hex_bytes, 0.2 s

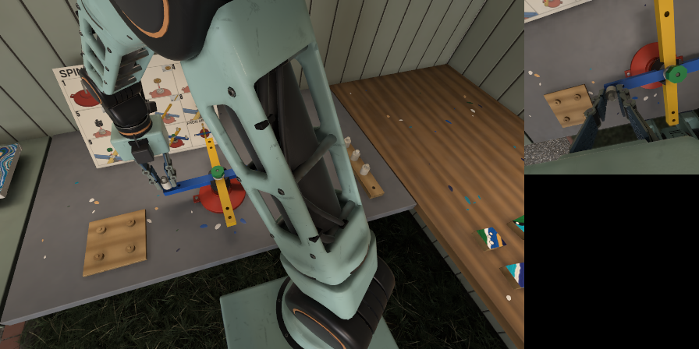R -247 521 365, 0 100 -1, 96 0 28, 22. Base. Camera 647, 0 81 59, 100 0 0

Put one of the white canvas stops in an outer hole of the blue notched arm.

811807842800800800E8A800800800
